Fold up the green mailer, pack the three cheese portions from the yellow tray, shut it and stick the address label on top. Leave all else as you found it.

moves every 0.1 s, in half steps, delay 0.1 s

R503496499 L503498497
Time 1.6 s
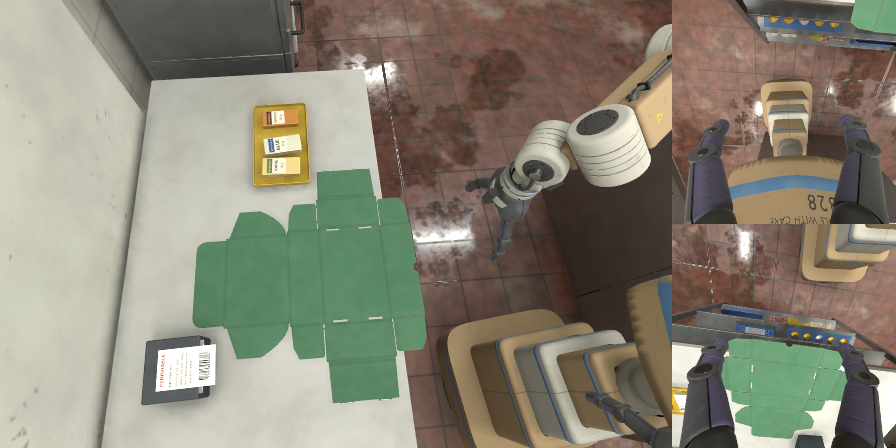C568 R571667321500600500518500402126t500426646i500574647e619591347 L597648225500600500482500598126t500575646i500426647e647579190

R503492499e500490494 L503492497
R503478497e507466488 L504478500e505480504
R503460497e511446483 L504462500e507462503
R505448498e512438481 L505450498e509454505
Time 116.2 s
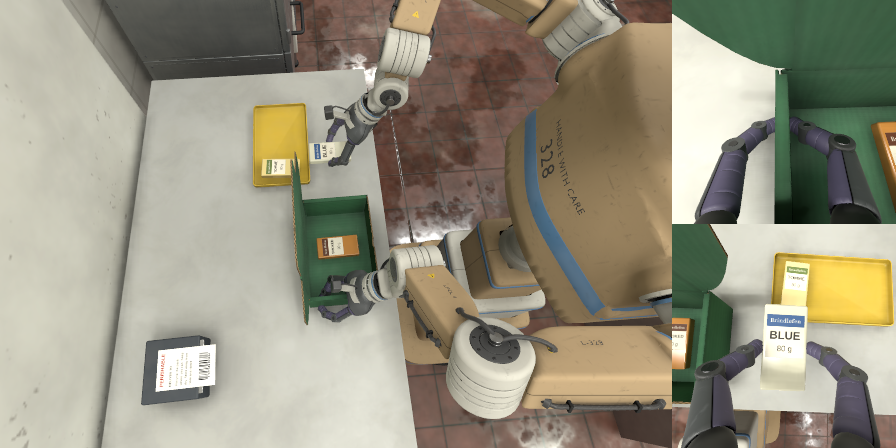C568 R498690373452587496491500600047t500469646i500532647e544603421 L492712288432573493490501600004t500512644i500491646e547622253

R514496396e481496399 Lt500485492
R514498394498500499500 Lt500488494i500518491
R511498391
R510502395 Lt500489495i500516492
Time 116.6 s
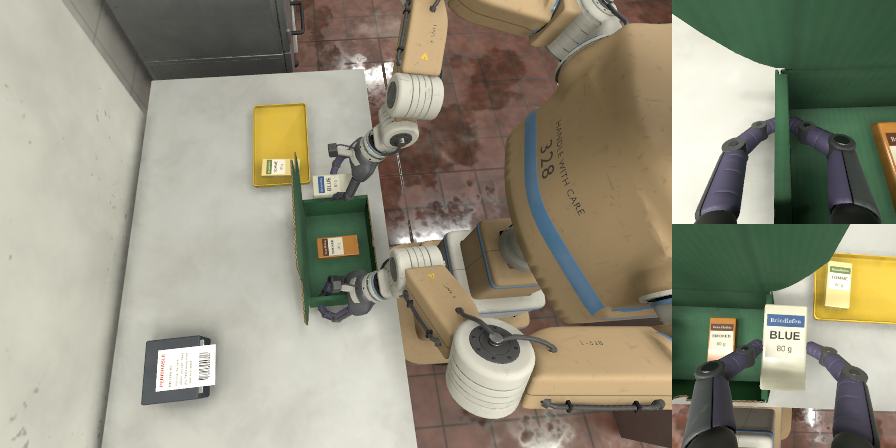C568 R500690350453588496491500600047t500469646i500532647e540602399 L492712288432573492490501600004t500511644i500491646e547623253

R510512401
R509528416 Lt500486493i500521490
R504542438 Lt500483491i500525486
R503556458 Lt500480489i500529483
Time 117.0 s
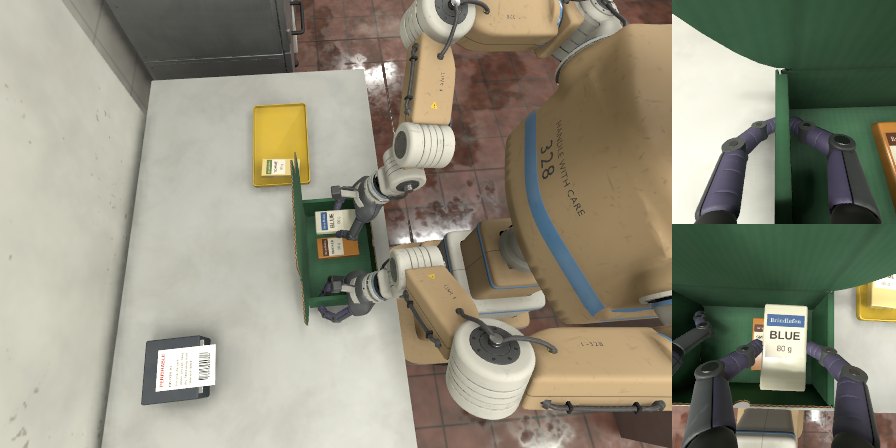C568 R502692331454588496492500600047t500469646i500532647e541606379 L492712288432573493490501600004t500512644i500491646e547622253

R503558475 Lt500478487i500532480
R502546490 Lt500476485i500535476
R501530498 Lt500475485i500537475
R502524501 Lt500479488i500531481
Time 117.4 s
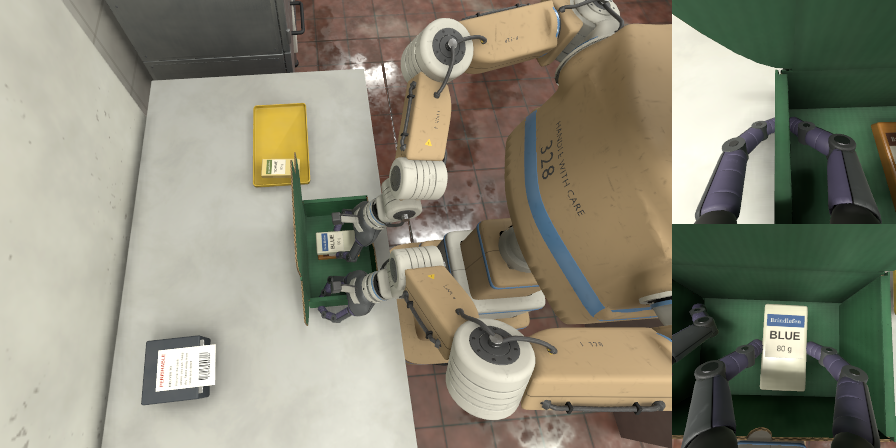C568 R502705323453588496492500600047t500469646i500532647e542615371 L492712288432573492490501599003t500511643i500492646e547623253

R502518501t500506499i500491498 Lt500485493i500523488
Rt500501500i500499500 Lt500490496i500516493
Rt500498500i500502500
R504494501t500496500i500504500 Lt500489495
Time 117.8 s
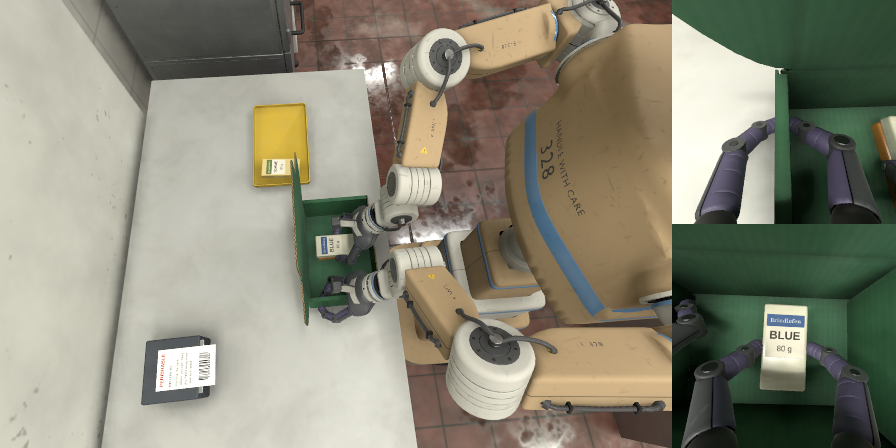C568 R501709323453588496491500600048t500468646i500533647e542618370 L493712288432573492490501599004t500511644i500491646e547622253

Rt500493500i500506500
R503494503 Lt500487494i500519491
R503486503t500497500i500502500 Lt500484492i500523488
R503468503 Lt500482490i500527485
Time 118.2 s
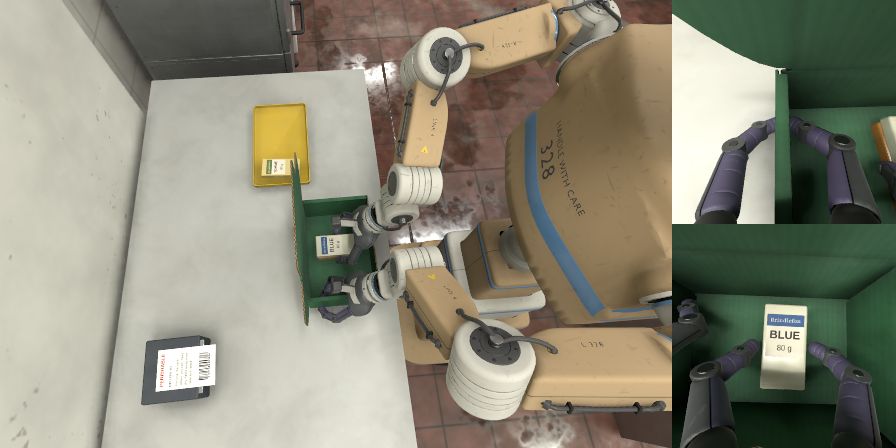C568 R502708323453588496491500600059t500462646i500538647e541618371 L493712288432573493490501600004t500512644i500491646e547622253

R503446508 Lt500479488i500531481
R505426521 Lt500484492i500524487
R503426544 Lt500489495i500516492
R501444571
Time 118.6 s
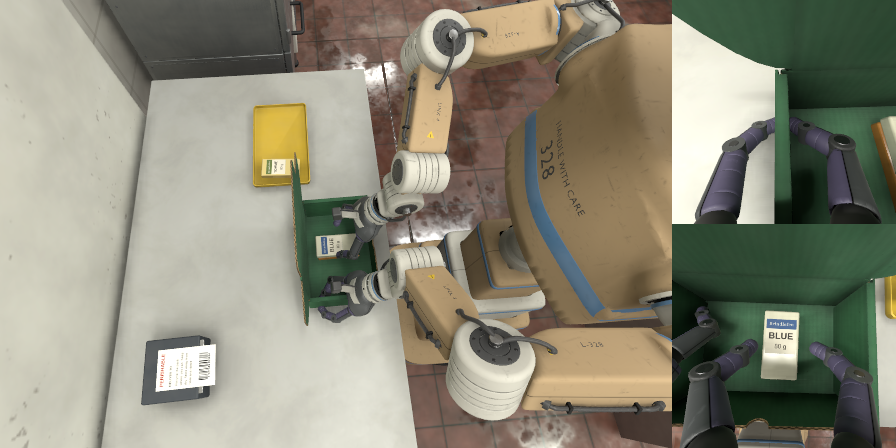C568 R502698325453588496491500600061t500461646i500538647e541611374 L492712288432573493490501600003t500511644i500491646e547622253

R498466591
R496480601
R493490602e501484592
R491496603502500501500 Lt500486493i500521489
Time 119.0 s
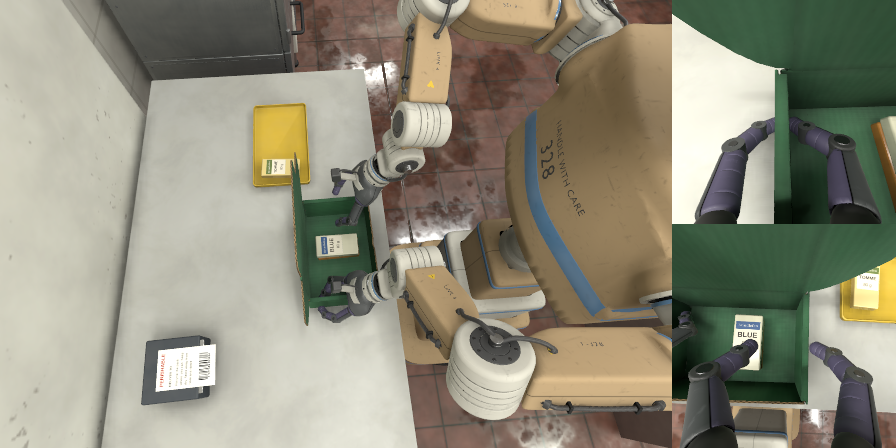C568 R501690342453588495491501600061t500461646i500538647e539604392 L493712288432573492490501600004t500511644i500491646e547622253

R487498602501500503500 Lt500483491i500525486
R487500602500500504500 Lt500484492i500525487
R478504597500502504500 Lt500489495i500517492
R461508579
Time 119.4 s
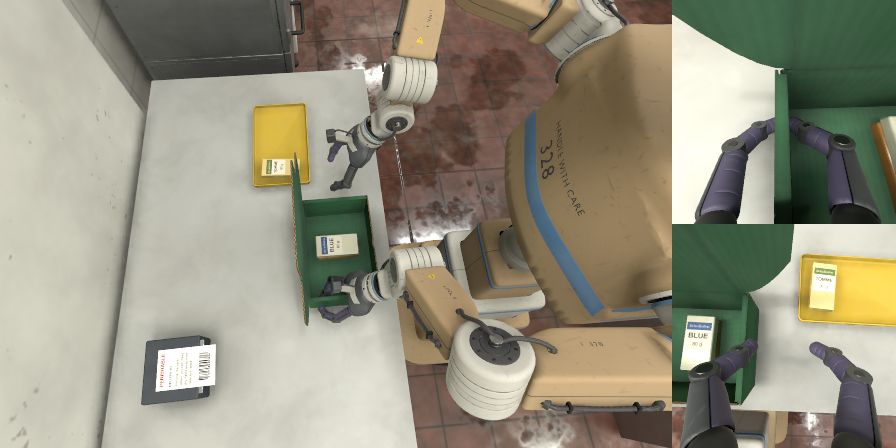C568 R498690364451587495491500600061t500461646i500538647e542603413 L492712288432573493490501600004t500511644i500491646e547623253

R438512562500504500500
R417516539501504498500
R406518518501506496500
R401520501501506496500
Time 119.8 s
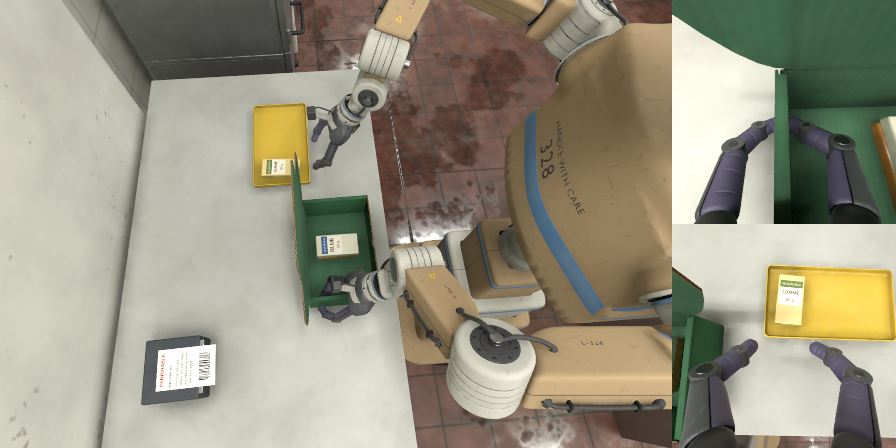C568 R485693378451587497493500600061t500461646i500538647e544607422 L493712288432573492490501600004t500511644i500491646e547623253

R424514492 Lt500488494i500519491
R460506493500502500500 Lt500485492i500523488
R491498495 Lt500482491i500527485
R503496497 Lt500480488i500531481
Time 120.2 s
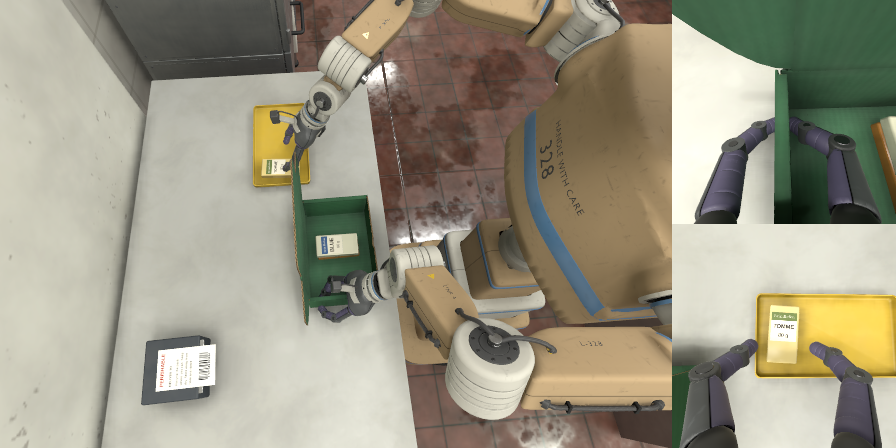C568 R470697379453588499496500600061t500461646i500538647e540612412 L492712288432573493490501600004t500511644i500491646e547622253

R503496497499500502500 Lt500484492i500525487
Lt500490495i500517492
hold
hold
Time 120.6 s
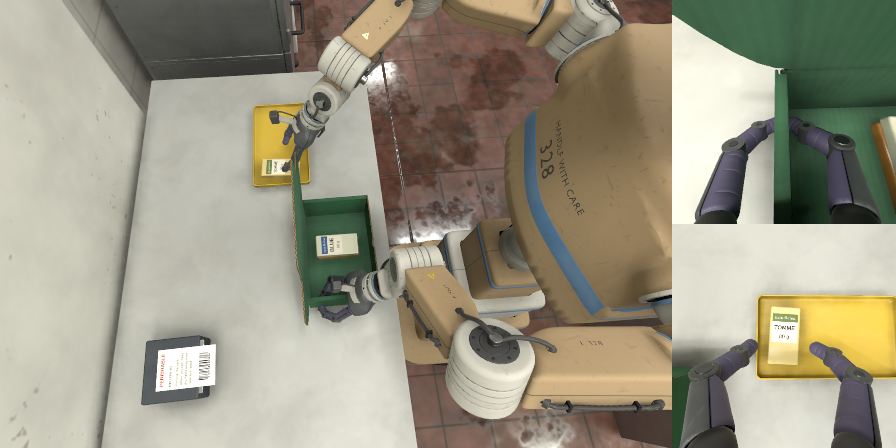C568 R469697378453588498497500600061t500461646i500538647e540612412 L492712288432573493490501600004t500511644i500491646e547623253

R490516498
R477536500500502500500
R477546500
R485546499500502500500 Lt500488494i500519491
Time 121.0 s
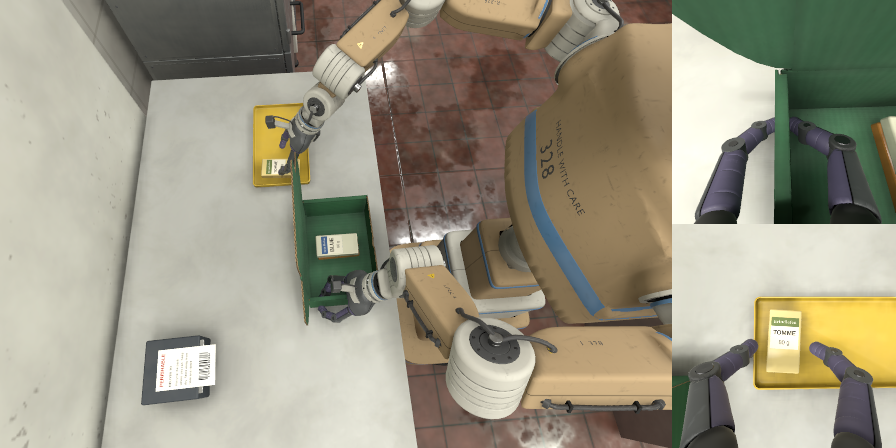C568 R467701378453588498497500600061t500461646i500538647e539615410 L492712288432573492490501600004t500511644i500491646e547623253

R494536498
R501524498 Lt500489495i500518492
R503520499 Li500517492
R504518500t500506500i500494500
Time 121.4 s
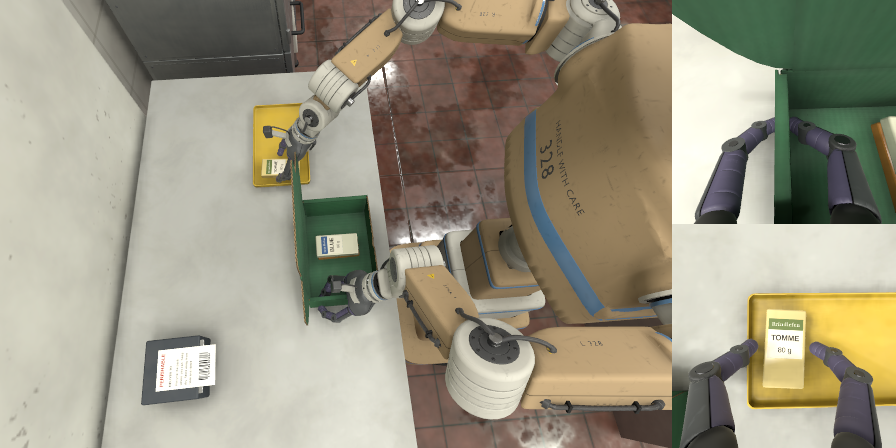C568 R464709378454589499498500600061t500461646i500538647e538621406 L492712288432573493490501600004t500511644i500491646e547622253

R504510500t500502500i500497500
R504504500t500505499i500491499
Rt500510498i500486497
R503498499t500511498i500484497
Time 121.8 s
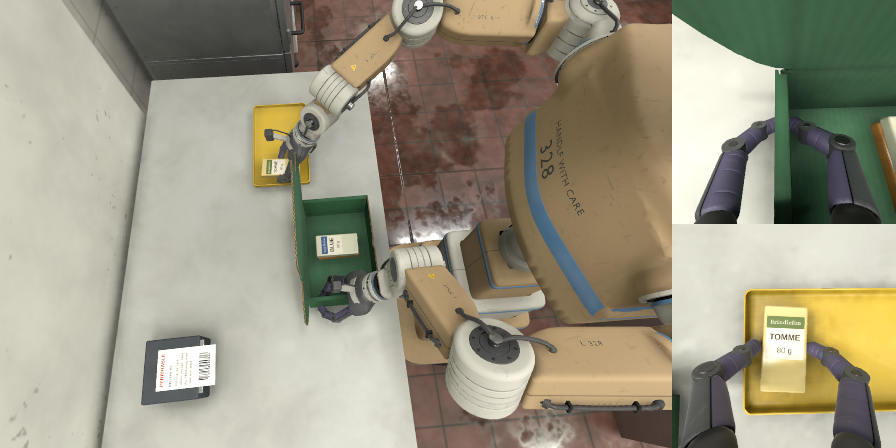C568 R464712378453588499498500600051t500466646i500533646e538623405 L493712288432573493490501600004t500511644i500491646e547622253

Rt500511498i500485497
R503494499i500485497
R504488500
R504478500
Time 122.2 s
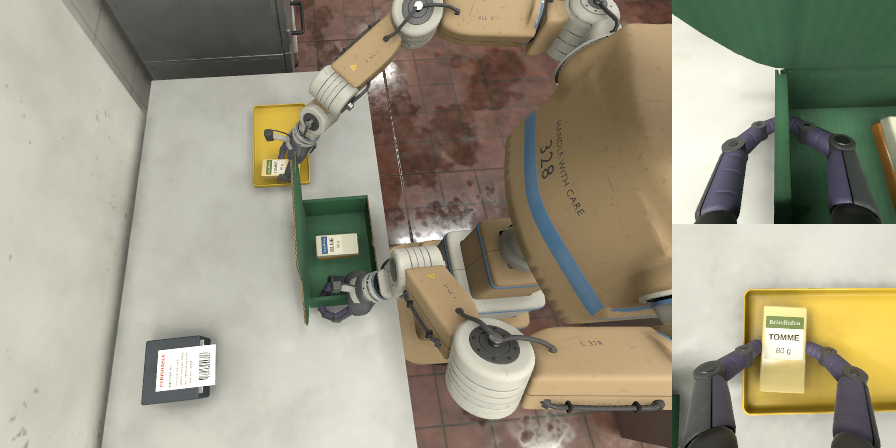C568 R464712378453588499498500600047t500468646i500531646e538624405 L492712288432573493490501600004t500511644i500491646e547623253

R504456500t500511498 Lt500486493i500521489
R504434500 Lt500489495i500517492
R511426498 Lt500488495i500519491
R524426494502500501500 Lt500489495i500517492
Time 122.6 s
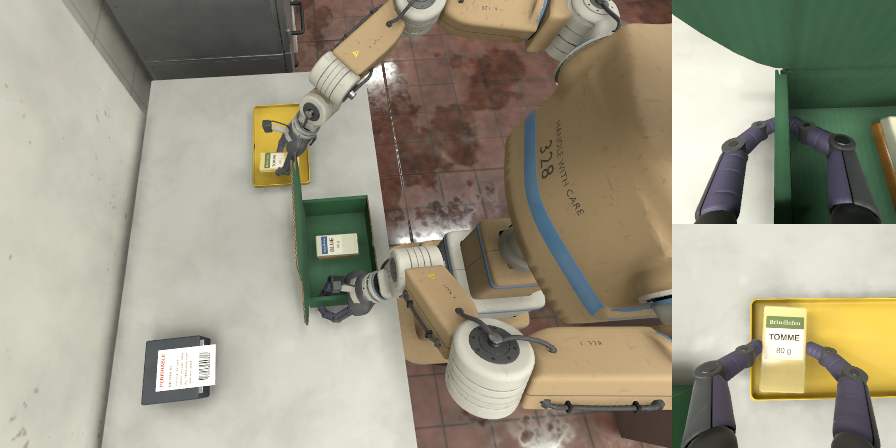C568 R464703378453588499498500600047t500468646i500531646e538618407 L492712288432573492490501600004t500511644i500491646e547622253

R553440490501498503500
R581458484499496502500e517458541
R597474481499494502500
R598484479501494503500
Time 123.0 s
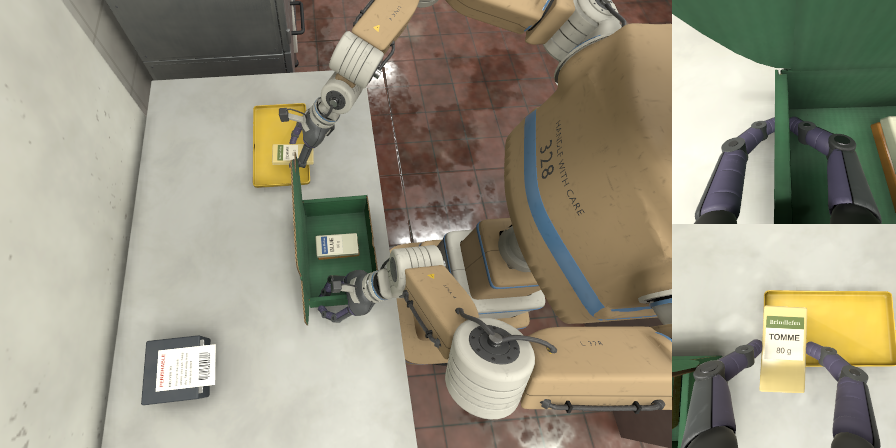C568 R476692376451587498496500600047t500468646i500531646e541608415 L493712288432573492490501600004t500511644i500491646e547622253

R600490478501494503500
R593494480500494500500
R563496487500496500500
R526498495
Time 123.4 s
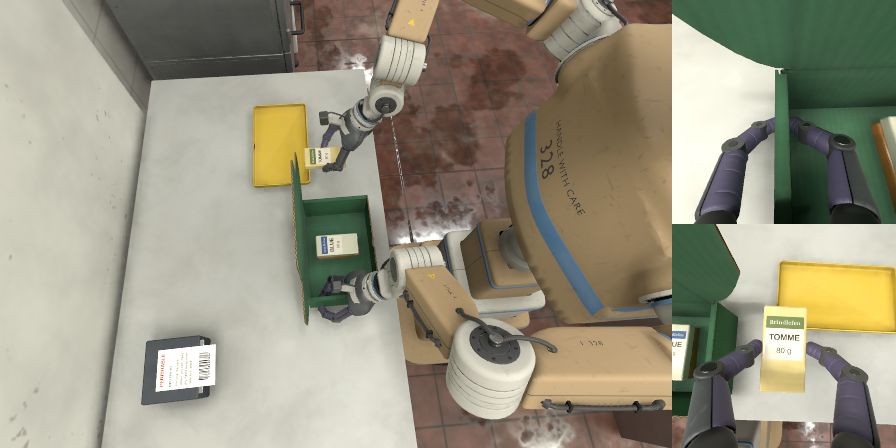C568 R496690372450586496491500600047t500468646i500531646e544604420 L493712288432573493490501600004t500511644i500491646e547623253

hold
hold
Lt500486493i500521489
Lt500483492i500525486
Lt500489495i500518492
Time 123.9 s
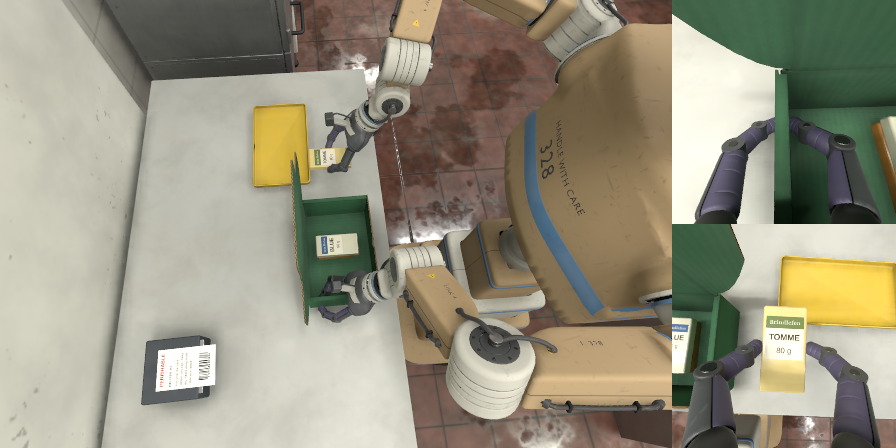C568 R497690372450586496491500600047t500468646i500531646e544604420 L492712288432573493490501600004t500511644i500491646e547623253

Li500517492
R504496491
R509494454500500496500
R515492416500500494500
R519490394
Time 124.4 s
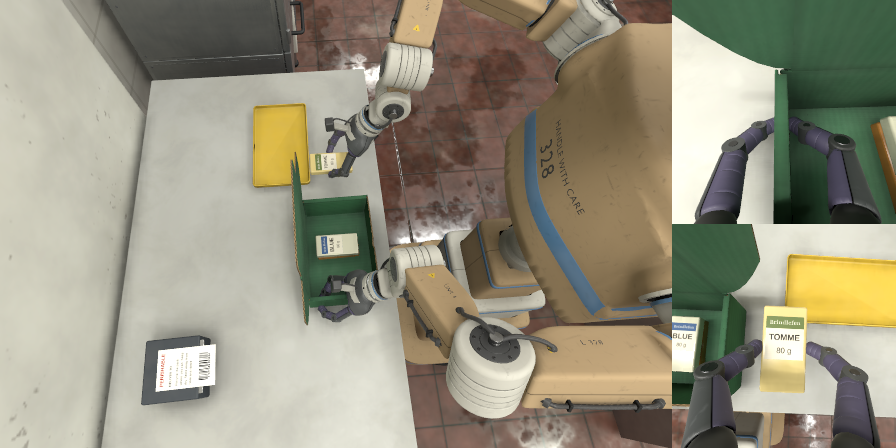C568 R498690366452587495491500600047t500468646i500532646e543604417 L492712289432573492490501600004t500511644i500491646e547623253

R518494391501500498500
R514498394e492502397 Lt500486493i500521489
R513502394e499506395 Lt500487494i500520490
R511508397 Lt500489495i500517492
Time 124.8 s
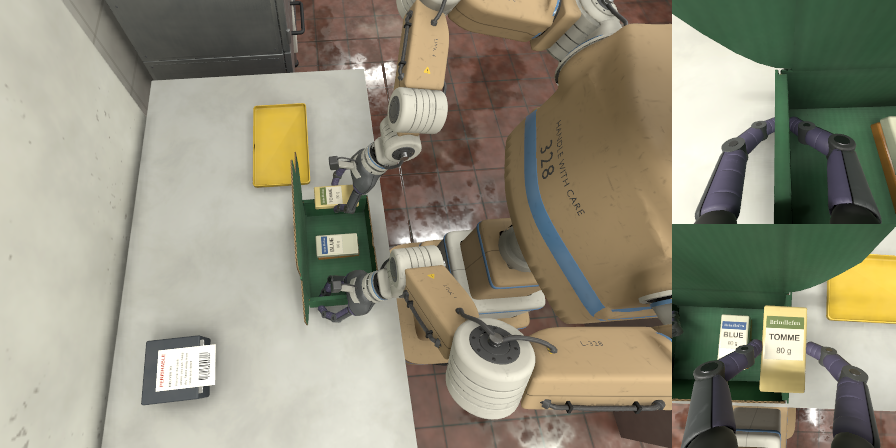C568 R501690343453588496491500600047t500468646i500532646e539603395 L492712288432573493490501600004t500511644i500491646e547623253

R508518407
R504536427 Lt500486493i500521489
R503548452 Lt500483491i500525486
R502546473 Lt500481490i500529483
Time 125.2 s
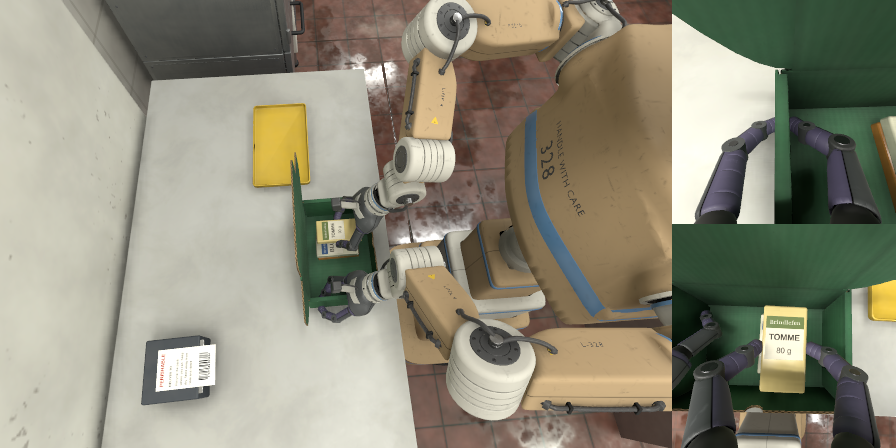C568 R502696325453588496491500600047t500468646i500532646e541608376 L493712288432573493490501600004t500511644i500491646e547623253

R501534492 Lt500478487i500533479
R502528501 Lt500476486i500536476
R501522503t500508499i500488498 Lt500481490i500529483
R502510501t500503500i500496500 Lt500487493i500521489
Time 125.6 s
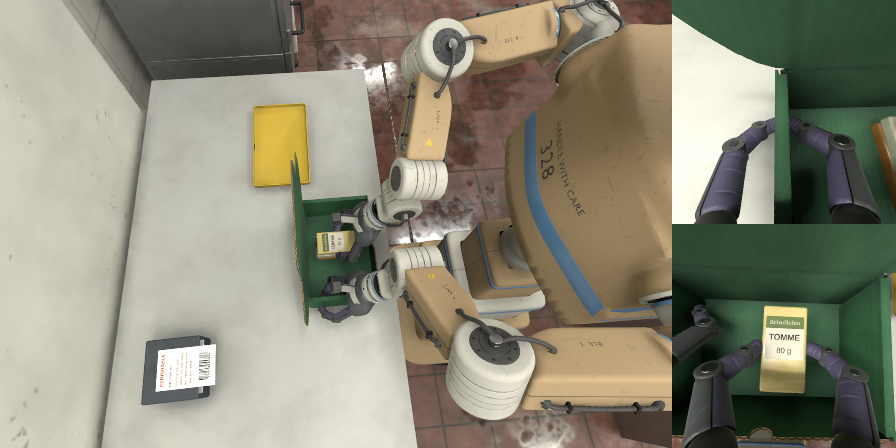C568 R502704323453588496491500600047t500468646i500532646e542615371 L492712288432573492490501599003t500511644i500492646e547623253

Rt500499500i500501500 Lt500490495i500516492
Rt500497500i500503500 Lt500488495i500519491
R502494501t500495500i500505500 Lt500489495i500517492
Rt500494500i500505500
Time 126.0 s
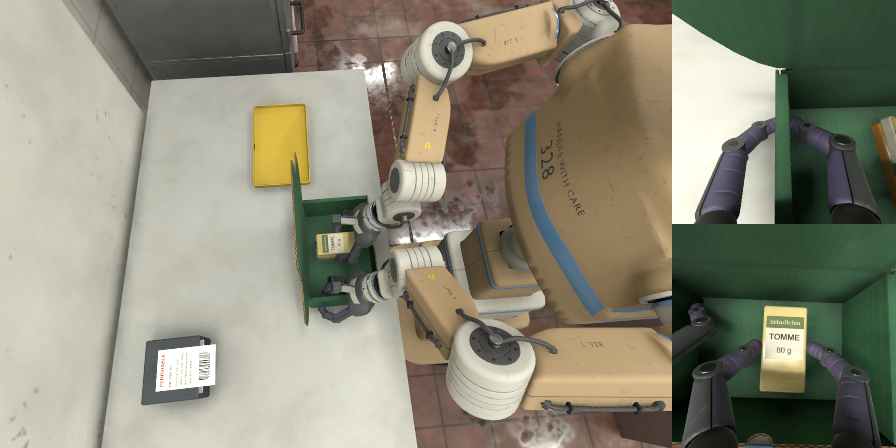C568 R502705323453588496491500600052t500466646i500534647e542616371 L493712288432573492490501599004t500512644i500491646e547623253

R503490503t500496500
R503474503i500502500
R505452504498502499500t500505500i500495500 Lt500487494i500519491
R510426508490512498500t500510500i500495500
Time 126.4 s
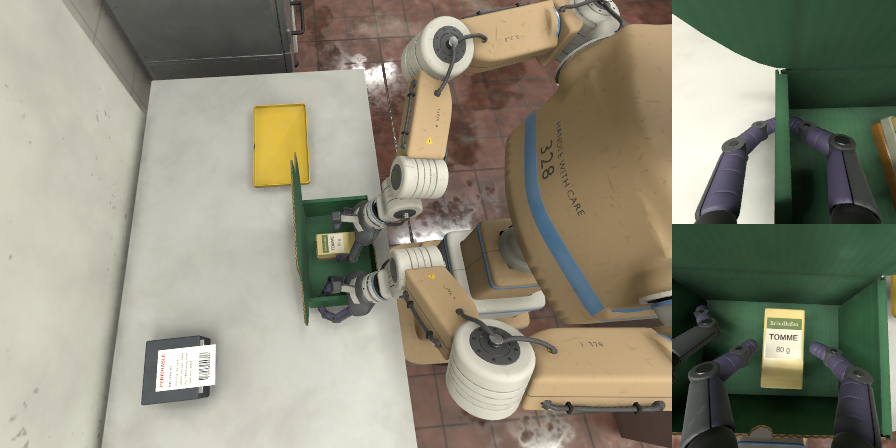C568 R502701323453588496491500600060t500461646i500538647e541614371 L493712288432573492490501599004t500512644i500491646e547623253

R516406515480522497500t500505500i500495500 Lt500489495i500517492
R517408517472532494500t500505500i500495500 Lt500486493i500521489
R513418518469538492500t500505500i500489500 Lt500489495i500517492
R506420513468540490500i500488500e506452547
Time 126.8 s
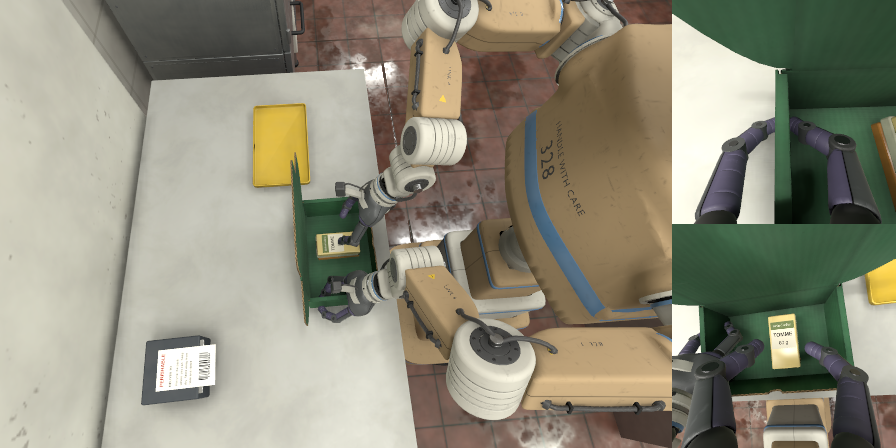C568 R504684325454588490509516598046t500469646i500532647e541604380 L492712288432573492490501599004t500511644i500491646e547623253

R500420511468540488500t500506500i500495500e510448540
R496424509469540486500t500506500i500495500 Lt500488494i500519490
R495432509470538484500t500503499i500496499 Lt500489495i500517492
R490434509470540482500t500505498i500490497e511472532
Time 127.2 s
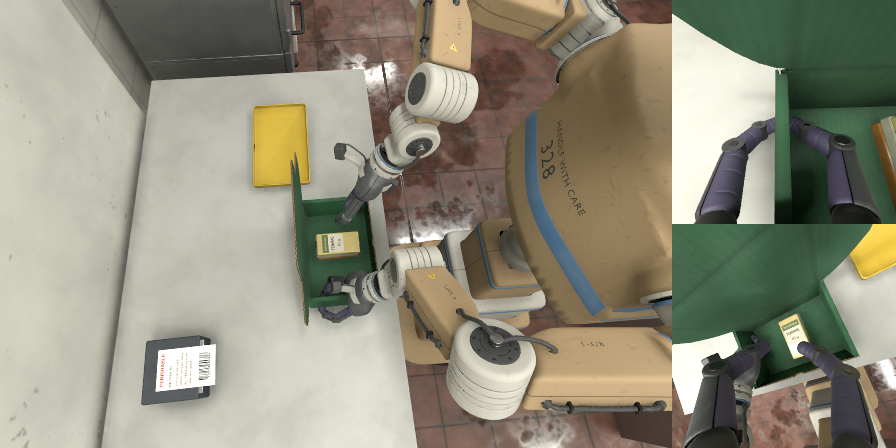C568 R504668327458589482539535585029t500477646i500523647e542595389 L492712288432573492490501599004t500512644i500491646e547622253

R486434508470540482500t500503499i500497499e514468525 Lt500488494i500519491
R485434505473540481500t500506499i500494498e513472518 Lt500485493i500523488
R483434504474540479500t500499501i500504502e514472509 Lt500482491i500527485
R483434504476538478500e513474501 Lt500487494i500520490
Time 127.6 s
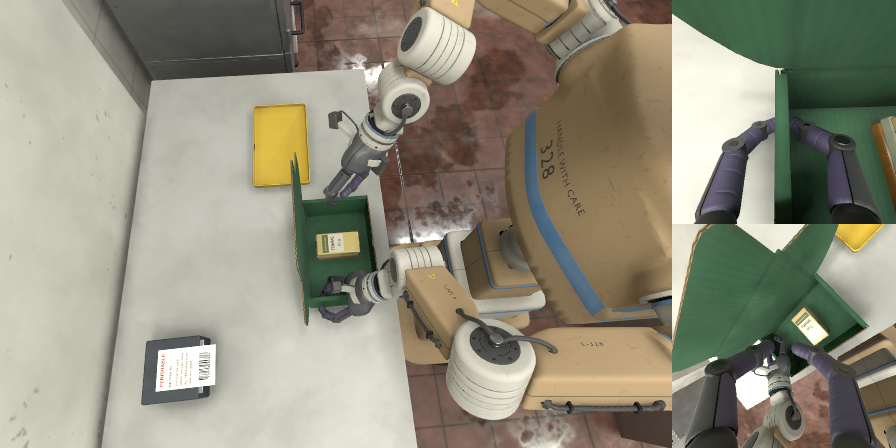C568 R501655328464590474566544561018t500482645i500516645e545588396 L492712288432573492490501599004t500511644i500491646e547622253

R480430503477538476500 Lt500490495i500517492
R473430503476538474500
R466436500478538473500i500501500e514482463
R456456496481534476500e511490438 Lt500489495
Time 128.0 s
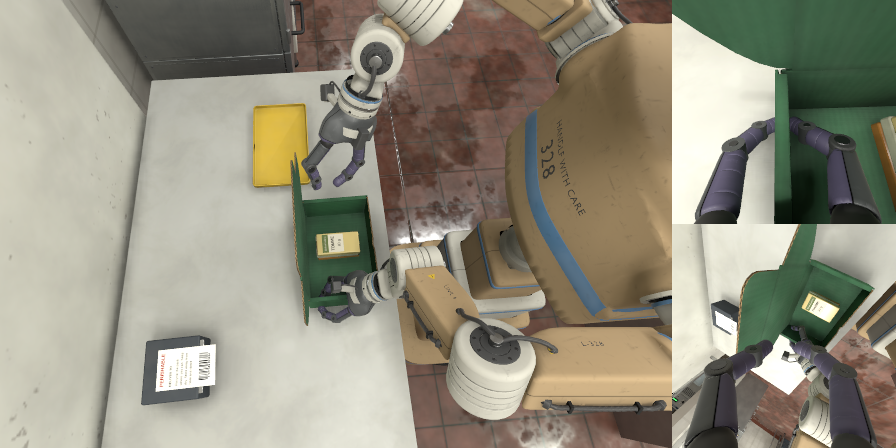C568 R495641329473591467587537532025t500479646i500520647e547584395 L492712288432573492490501599004t500512644i500491646e547622253

R450478492485532477500e507508409 Lt500486493i500521489
R447500486489524483500e507530387 Lt500487494i500520490
R450502481495516490500e507546387 Lt500486493i500521489
R473496487e504538429 Lt500484492i500525486
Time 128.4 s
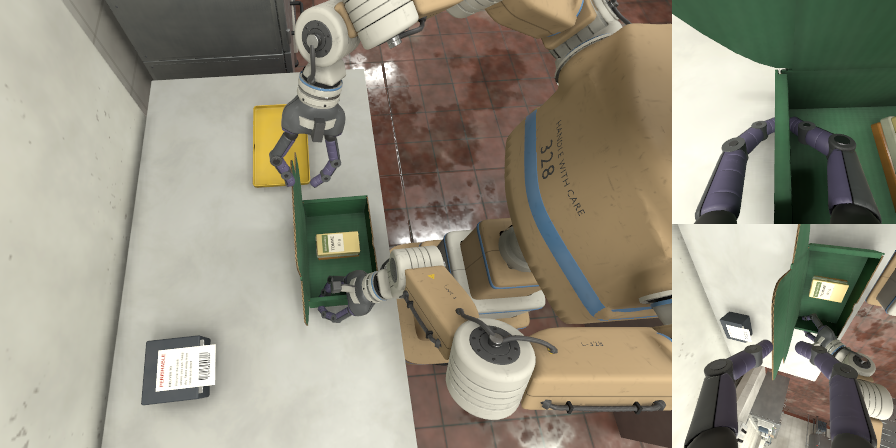C568 R484638327481591464596525510025t500479646i500521647e550584378 L492712288432573493490501600004t500511644i500491646e547622253

R495492496 Lt500481490i500529483
R503498503 Lt500478488i500532480
Lt500479489i500531481
Lt500485492i500523487
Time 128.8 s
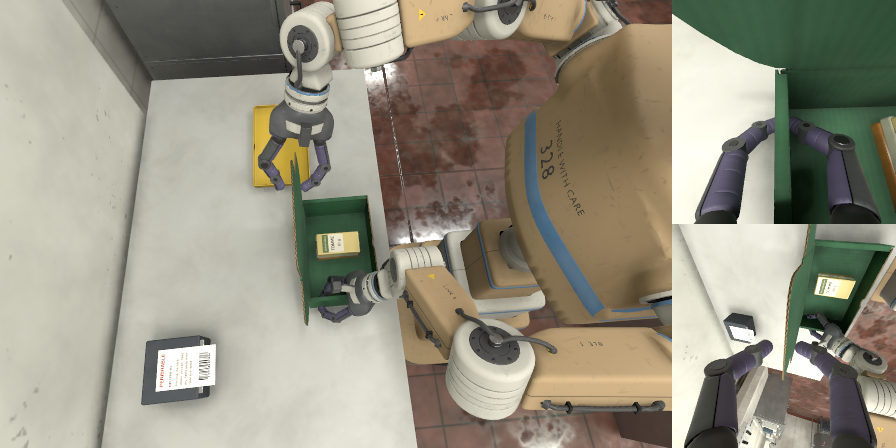C568 R482637325481591464597524509025t500479646i500521647e551589368 L492712288432573492490501600003t500511644i500491646e547623253

Lt500490495i500517492
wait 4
R509500505
R508500507
hold
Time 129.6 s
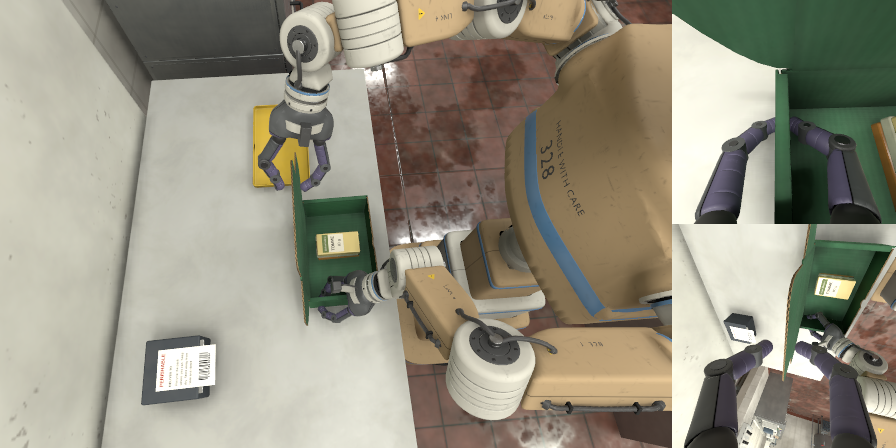C568 R482637325481591464597524509025t500479646i500521647e550588369 L492712288432573492490501599004t500512644i500491646e547622253

hold
hold
R506514500i500498499e494504511
R506528500500498500500t500507498i500489496e488506519
